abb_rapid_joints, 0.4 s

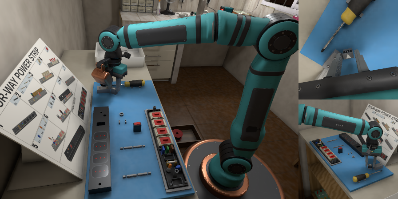R joints 18 4 100 0 75 -78, 664 -199 48, 0 0 -100, -87 50 0, 33. Camera 601 490 514, -12 -78 -61, -99 9 9
MoveAbsJ [18.2,4.3,100.3,-0.1,75.2,-78.5], vmax, fine, tool0;
g_MoveTo 32.7;

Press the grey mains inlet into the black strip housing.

MoveAbsJ [18.1,4.4,100.3,-0.1,75.2,-78.4], vmax, fine, tool0;
g_MoveTo 11.7;
